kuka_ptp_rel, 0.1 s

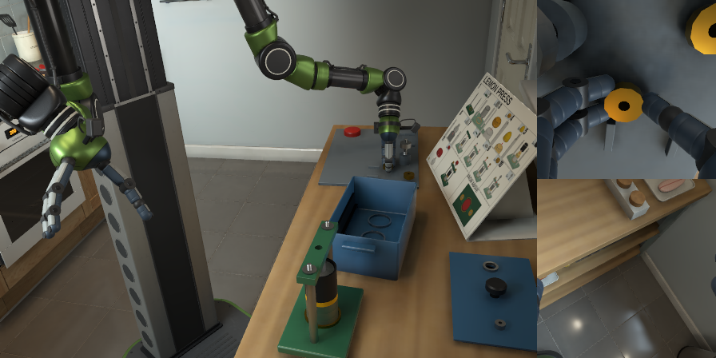R joints 33 -11 135 41 -105 53, 455 -355 333, 67 -24 -71, 1 -95 32, 126, tips 0 -75 146, 12 74 147, -12 74 147. L joints 56 12 64 37 -93 64, 366 529 28, 1 0 -100, 57 -82 1, 20, tips 0 19 145, 12 -17 146, -12 -18 147. Torso joints 827. Base. Camera 1102 -579 707, -67 58 -47, 69 72 -9

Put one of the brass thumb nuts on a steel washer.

L: PTP_REL {A1 0.03, A2 -0.42, A3 1.75, A4 0.06, A5 -1.08, A6 0.78}
L: GRIP(5.1)
L: SET_index({index_x 0.0, index_y 1.2, index_z 0.0})
